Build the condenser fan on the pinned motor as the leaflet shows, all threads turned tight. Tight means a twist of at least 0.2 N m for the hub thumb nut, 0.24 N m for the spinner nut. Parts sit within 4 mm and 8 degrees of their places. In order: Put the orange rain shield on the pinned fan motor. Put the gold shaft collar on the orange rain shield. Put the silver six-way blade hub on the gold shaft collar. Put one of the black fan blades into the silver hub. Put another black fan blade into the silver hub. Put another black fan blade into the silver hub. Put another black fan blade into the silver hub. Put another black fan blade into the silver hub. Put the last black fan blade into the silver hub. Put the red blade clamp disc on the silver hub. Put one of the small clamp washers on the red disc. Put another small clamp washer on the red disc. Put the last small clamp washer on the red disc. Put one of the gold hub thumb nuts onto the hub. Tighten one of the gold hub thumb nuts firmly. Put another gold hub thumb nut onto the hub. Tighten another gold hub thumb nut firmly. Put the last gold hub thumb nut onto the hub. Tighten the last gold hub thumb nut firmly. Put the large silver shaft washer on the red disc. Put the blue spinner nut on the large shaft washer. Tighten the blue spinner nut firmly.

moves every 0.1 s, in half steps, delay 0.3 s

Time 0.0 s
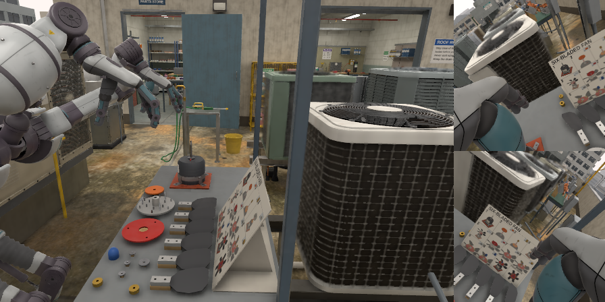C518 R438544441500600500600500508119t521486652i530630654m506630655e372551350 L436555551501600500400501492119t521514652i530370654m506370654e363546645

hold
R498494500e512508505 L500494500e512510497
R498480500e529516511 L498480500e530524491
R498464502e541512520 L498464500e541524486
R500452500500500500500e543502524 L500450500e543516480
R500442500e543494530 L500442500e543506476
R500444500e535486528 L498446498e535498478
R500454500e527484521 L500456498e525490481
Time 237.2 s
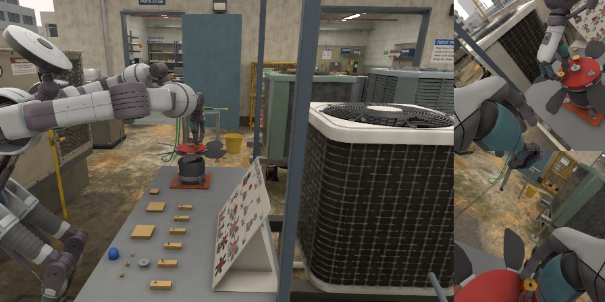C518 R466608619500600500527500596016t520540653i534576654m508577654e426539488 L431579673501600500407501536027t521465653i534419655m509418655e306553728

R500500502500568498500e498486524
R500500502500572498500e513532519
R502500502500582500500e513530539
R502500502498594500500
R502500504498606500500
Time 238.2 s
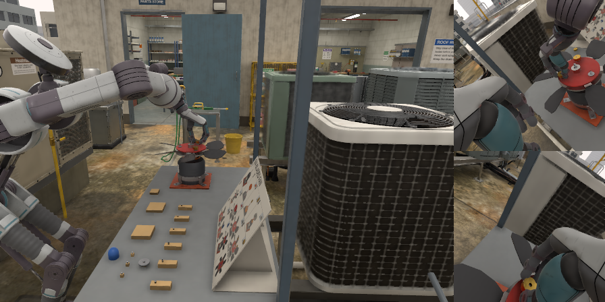C518 R467608619500600502599501484016t520540653i534576655m508578654e423525509 L430579673501600500407501536027t521465653i534419655m509418655e306553728

R498502500496608504500t502504499i499498499m500498499
R498500500496592502500t500499500i500501500m500501500e486548579
R494500500496540502500
R496500500498474502500m500501500e505502480
R496500498500418500500t500499500i500501500m500501500e519492431
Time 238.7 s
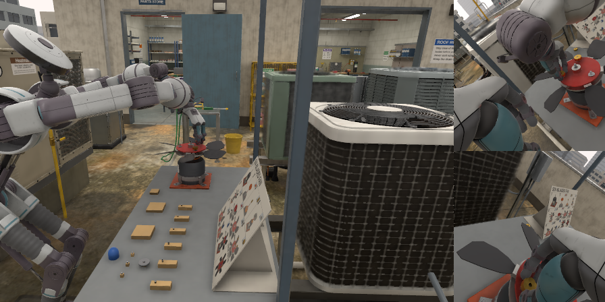C518 R467608619500600501540501408017t521540653i534577655m508578654e422538535 L431579673501600500407501536027t521465653i534419655m509418655e306553728

R498500496500390500500t500498500i500502500m500502500
R498498498500378500500t500494500i500504500m500505500
R498500498500376500500t500494499e519500373
R498500500502378500500t500496500
R498500498502382500500t501499500m501500501e509518372
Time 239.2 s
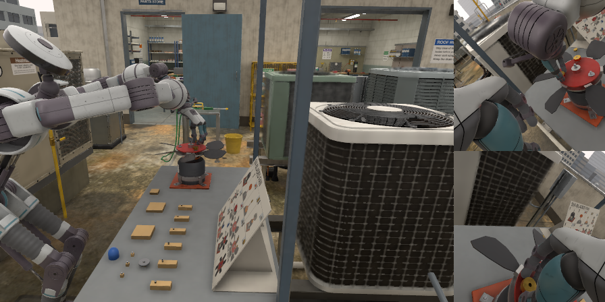C518 R467608619500600500568500427022t521538654i534579655m508580654e424539529 L431579673501600500407501536027t521465653i534419655m509418655e306553728

R498502496502386500500t501501500m501498500
R500500496502392500500e500528396
R502500498504402502500t500501500m500499500
R502498500504412502500e498530440
R502500498502418502500
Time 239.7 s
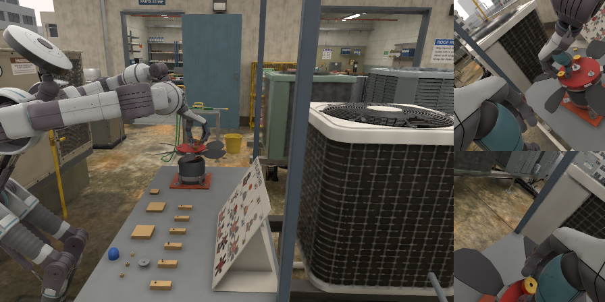C518 R466608619501600498595500532029t521533653i534582655m509583654e427541500 L431579673501600500407501536027t521465653i534419655m509418655e306553728

R502498500502422502500
R502500498502424502500
R502502500504426502500
R502502500502426502500
R502502500500424502500
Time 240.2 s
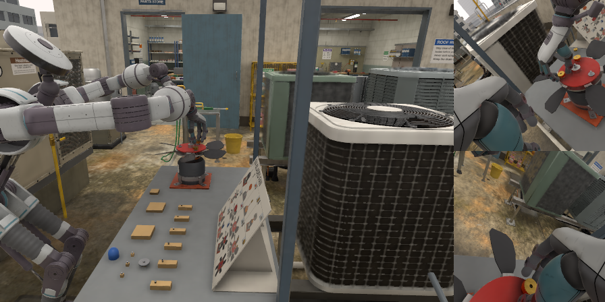C518 R466608619501600498553501585028t521534653i534582655m509583654e427548486 L430579673501600500407501536027t521465653i534419655m509418655e306553728

R502500500500420502500
R500502502500416502500
R500502502500408502500
R500502502498400502500e502514616
R500500502498394502500t500503500i499495500m500497500
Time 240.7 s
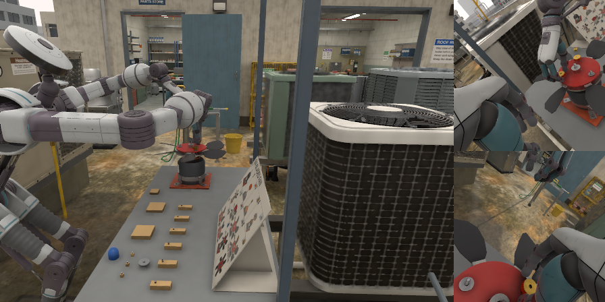C518 R467608619501600500482500598028t521534653i534582655m509583654e428563491 L431579673501600500407501536027t521465653i534419655m509418655e306553728

R500498504498388502500t500505500i499494500m500495500e487478655
R498500504496388502500t500505500i500494500m500495500e476458659
R498500504496400500500t500499500i500494500m500495500e472436642
R496498502496426500500i500494500m500495500
R498494500496462500500t500502499i500498499m500500499e482470557
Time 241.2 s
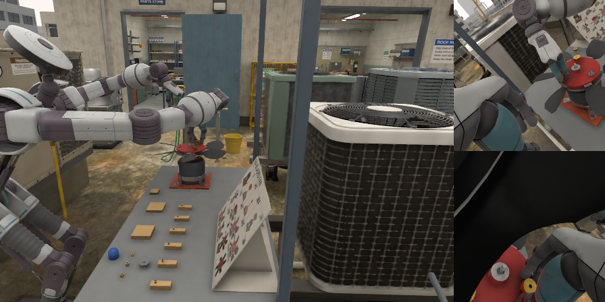C518 R467608619500600502417500555023t522536653i533579655m509580655e428567519 L431579673501600500407501536027t521465653i534419655m509418655e306553728

Rt500509498i499497498m500499499
Rt500514497i499497498m500498498
Rt500509498i499497499m500498499
Rt501509498i500496499m500497499
R500500500500514500500
